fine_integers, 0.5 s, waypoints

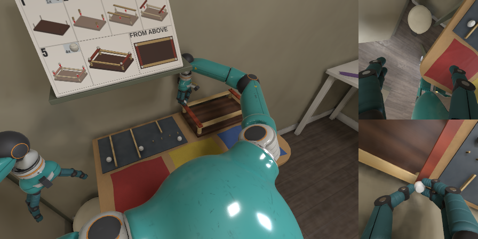R 582 -297 98, 1 4 -100, -36 93 4, 11, tips 0 -14 144, 12 15 146, -12 12 146. L 332 330 184, 0 -1 -100, 34 -94 1, 126, tips 0 75 145, 12 -74 147, -12 -74 147. Base. Camera -74 147 719, 61 -38 -69, -55 -84 -3
58165,-29733,9776,-5685,30661,634,1076,0,-1445,14412,1152,1472,14618,-1152,1211,14635,33161,32954,18390,30878,5412,59,12610,0,7515,14544,1151,-7408,14653,-1151,-7408,14653,0,0,0

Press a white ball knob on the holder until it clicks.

58112,-29735,9818,-5686,30662,638,1729,0,-1726,14429,1151,1744,14627,-1152,1477,14638,33134,32984,18305,30883,5194,141,12610,0,7515,14544,1151,-7408,14653,-1151,-7408,14653,-51,41,1
